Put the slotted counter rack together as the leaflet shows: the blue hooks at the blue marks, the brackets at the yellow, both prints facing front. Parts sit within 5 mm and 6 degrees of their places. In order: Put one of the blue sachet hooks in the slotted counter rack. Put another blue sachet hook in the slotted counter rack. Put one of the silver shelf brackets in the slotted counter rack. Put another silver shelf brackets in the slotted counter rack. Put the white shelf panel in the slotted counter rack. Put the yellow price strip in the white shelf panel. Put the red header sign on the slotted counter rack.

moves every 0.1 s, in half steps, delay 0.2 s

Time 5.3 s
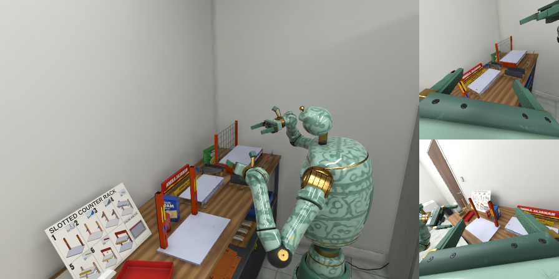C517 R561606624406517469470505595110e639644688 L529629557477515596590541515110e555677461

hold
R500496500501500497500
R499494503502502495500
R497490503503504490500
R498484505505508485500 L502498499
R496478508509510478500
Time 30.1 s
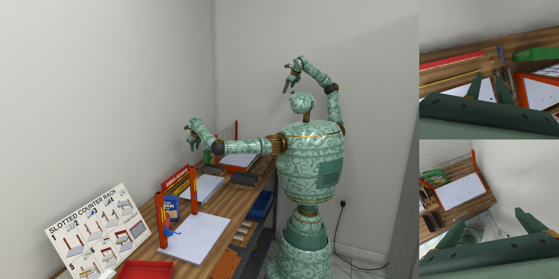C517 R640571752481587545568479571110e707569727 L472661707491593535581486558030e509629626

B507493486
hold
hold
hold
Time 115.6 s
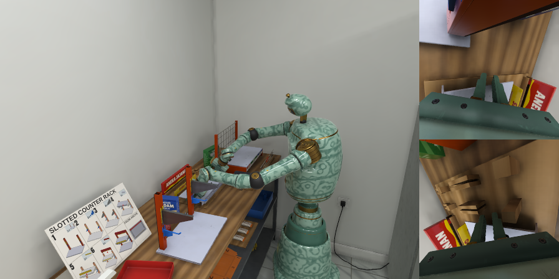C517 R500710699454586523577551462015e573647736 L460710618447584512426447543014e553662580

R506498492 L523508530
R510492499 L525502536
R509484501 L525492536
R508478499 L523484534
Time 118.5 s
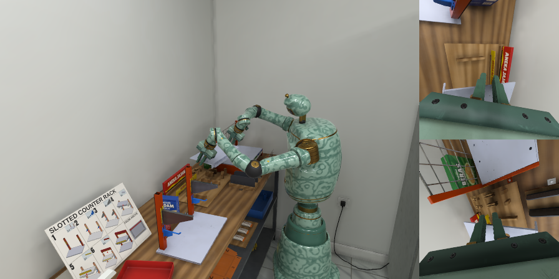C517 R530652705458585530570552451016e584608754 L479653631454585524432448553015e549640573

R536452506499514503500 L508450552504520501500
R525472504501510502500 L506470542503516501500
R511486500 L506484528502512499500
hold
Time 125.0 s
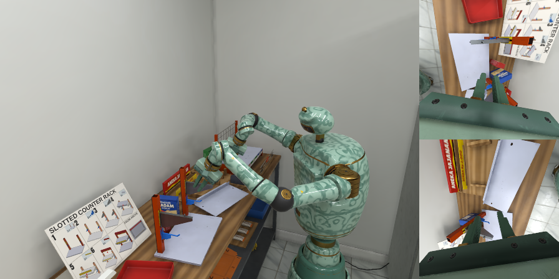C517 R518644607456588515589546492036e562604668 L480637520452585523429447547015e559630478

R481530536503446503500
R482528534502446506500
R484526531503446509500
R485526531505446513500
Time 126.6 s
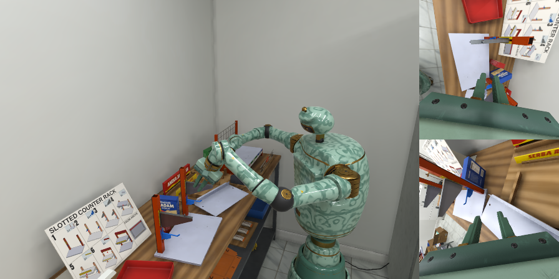C517 R503670632443565450482549585036e594632700 L480637520452585523429447547015e559630478

R493542517516466534500
R495546517521468535500
R495550515523470536500
R496554512527472533500
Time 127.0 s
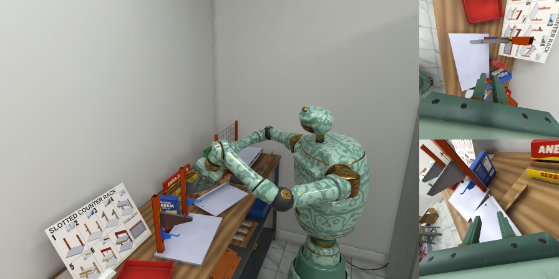C517 R501679635443556440448531579036e596636701 L480637520452585523429447547015e559630478

R497556510528476530500
R498552507525482523500e487510494
R498542505518488515500e490508495
R499528503509492507500
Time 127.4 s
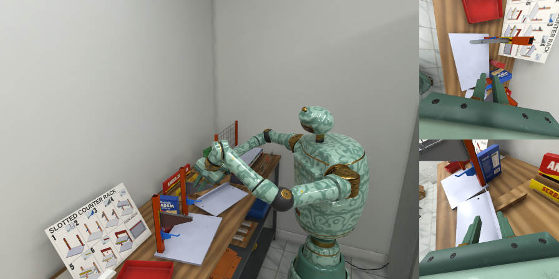C517 R500691638442553438428501569036e595640700 L480637520452585523429447547015e559630478

R501520502
R500510500
R500504500
hold
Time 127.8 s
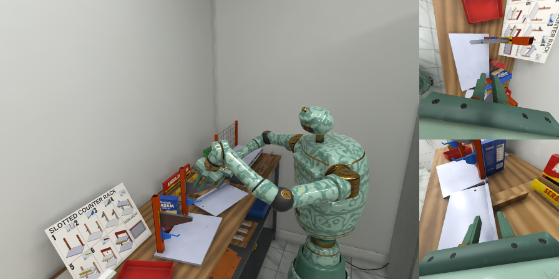C517 R499698639442554439424490564036e594643699 L480637520452585523429447547015e559630478

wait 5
R503500501
R505498502
hold
hold
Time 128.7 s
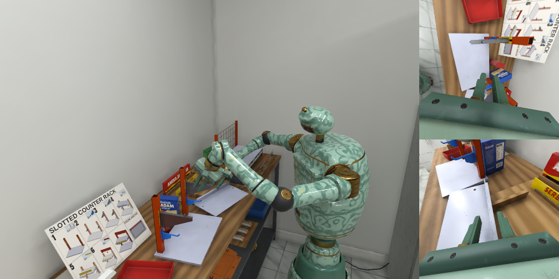C517 R499699639442554439424491564036e594643699 L480637520452585523429447547015e559630478

hold
R495508498501500502500
R490518497501502504500
R489528498
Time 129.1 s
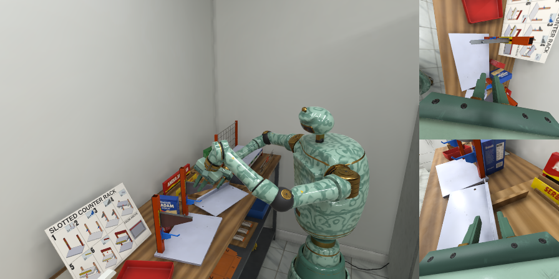C517 R499699639442554439424490564036e594643699 L480637520452585523429447547015e559630478

R490534497501500502500
R493532498
R496526499
R499514498
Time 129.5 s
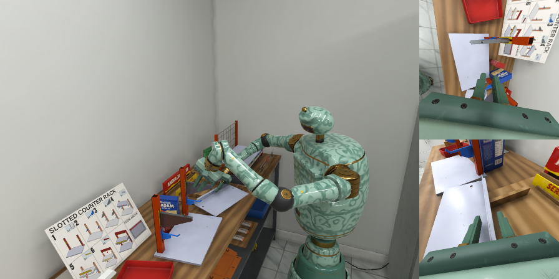C517 R497705638440553440425489565036e592646697 L480637520452585523429447547015e559630478

hold
R502502499
hold
hold
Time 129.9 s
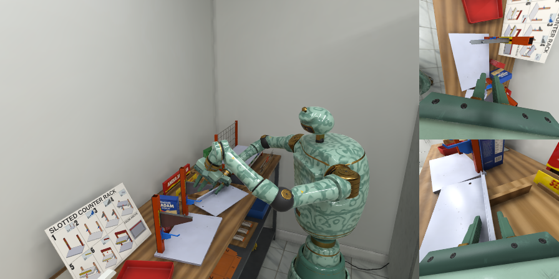C517 R496708638440553440425489565036e591649696 L480637520452585523429447547015e559630478

R500502500502500499464
hold
hold
hold
hold
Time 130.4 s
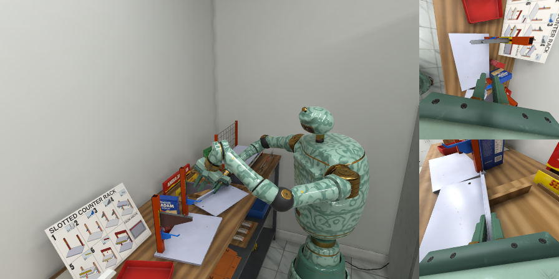C517 R496708638440553440425489565011e590649696 L480637520452585523429447547015e559630478

hold
R503494501
R503484503
R503472503
R505466502
R507468502
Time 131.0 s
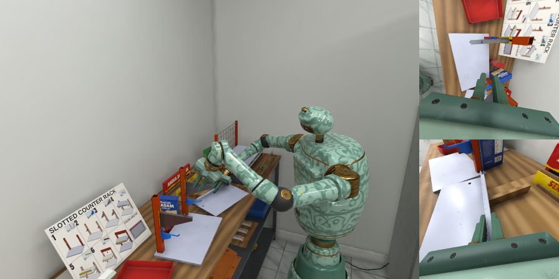C517 R497706639440554440425488565011e591648697 L479637520452585523429447547015e559630478

R504474501
R504484499
hold
hold
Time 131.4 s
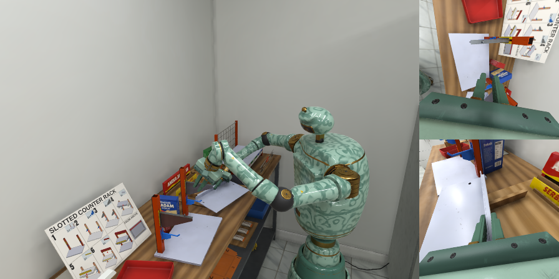C517 R497701639440554440425487565011e592644698 L480637520452585523429447547015e559630478

R502496499496500499500
hold
R502498499
hold
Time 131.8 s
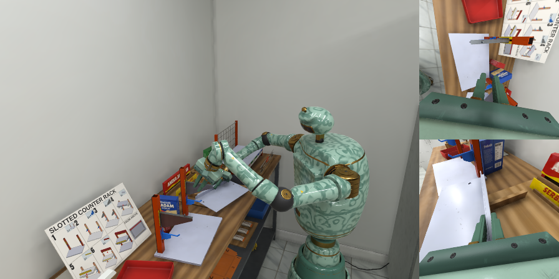C517 R498701639440553440425488565011e593644698 L479637520452585523429447547015e559630478

hold
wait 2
R504488499497500497500
R506480498495500491500
R511468496491498486500
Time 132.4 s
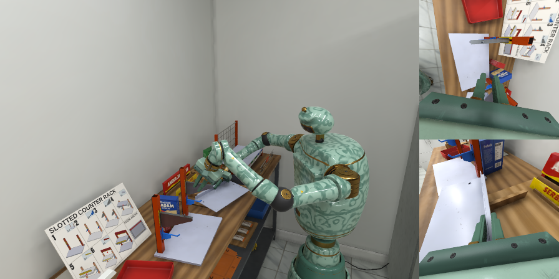C517 R498701639440553440425489565011e593644698 L479637520452585523429447547015e559630478

R514458493487498481500
R516450492483498476500
R516448492479496471500
R514452493476496468500
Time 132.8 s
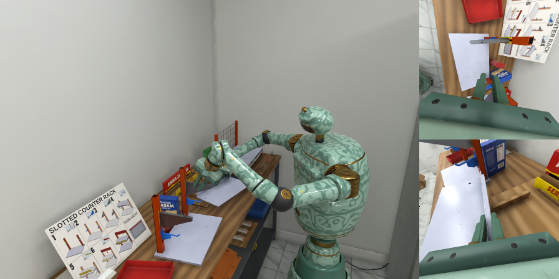C517 R500693638447555435423502564011e593642699 L479637520452585523429447547015e559630478

R512456492476498468500
R514462493477500470500
R514466493477500470500
R513470493476500468500
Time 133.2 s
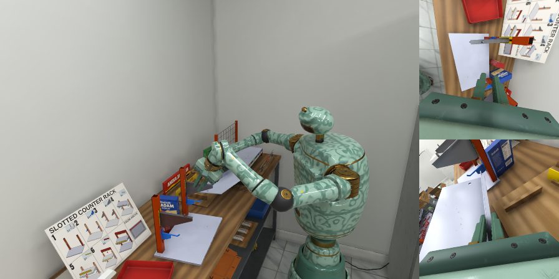C517 R503684637462554425425529559011e592639699 L479637520452585523429447547015e559630478

R511472494476498468500
R511474494477498470500
R513474493475500471500
R514474493477500470500e487496494
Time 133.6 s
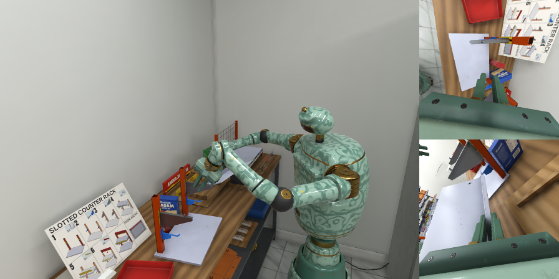C517 R506678636476548416434555551011e589639698 L479637520452585523429447547015e559630478

R514476493477498470500
R514476493476498468500
R514476491476498468500
R514474491479498469500
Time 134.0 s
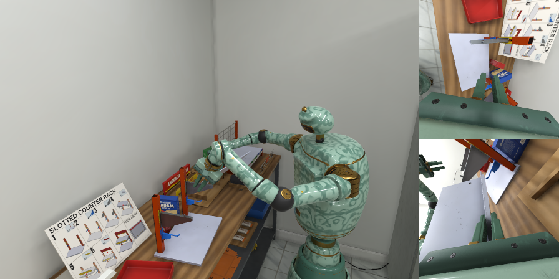C517 R508673634487537408449577539011e587639696 L480637520452585523429447547015e559630478

R516476490479498469500
R515476488477498470500
R515476488477496470500
R517478488479496469500
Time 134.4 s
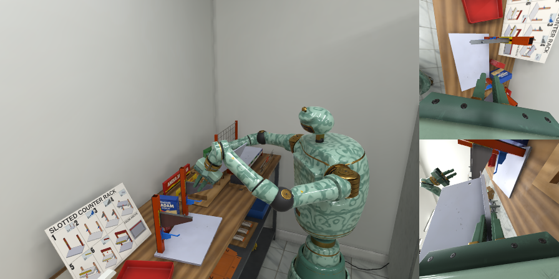C517 R511668632496524403468592524011e585640695 L480637520452585523429447547015e559630478

R516478486479496469500
R518476485479496469500
R518478485479498469500
R518478485480498469500
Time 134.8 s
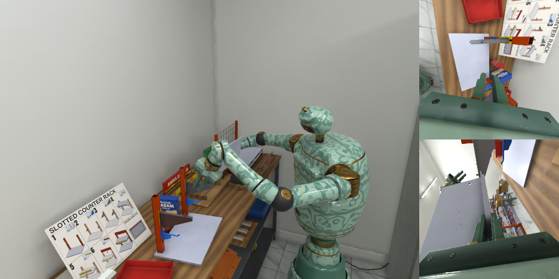C517 R514664630502508400491599508011e583642694 L479637520452585523429447547015e559630478

R518478485480496469500
R519478483479496469500
R520480480479498469500
R520480480480498469500
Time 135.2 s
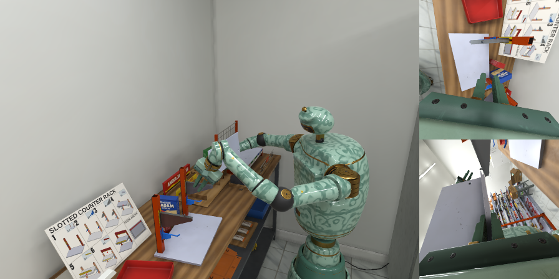C517 R518660627505492400515599493011e584644694 L479637520452585523429447547015e559630478

R519480483480496469500
R520480480480496469500e506496504
R520480478480498469500
R520480478480496469500
